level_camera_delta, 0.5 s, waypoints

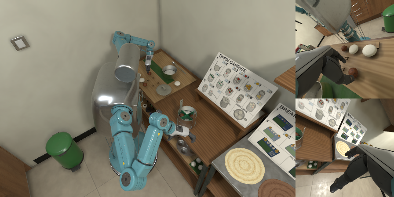R 94 895 486, 0 100 0, 100 0 -4, 96, tips 15 -12 123, 21 106 124, 4 106 125. L -90 1127 1322, 0 100 2, 13 -2 99, 31, tips 15 -15 124, 15 -79 125, 6 -44 75. Base. Camera 1947, -6 75 65, 100 9 0

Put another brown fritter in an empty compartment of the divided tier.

R500500500t500500500i500500500 L504541502501500501500t500500500i500500500m500500499 B500500500
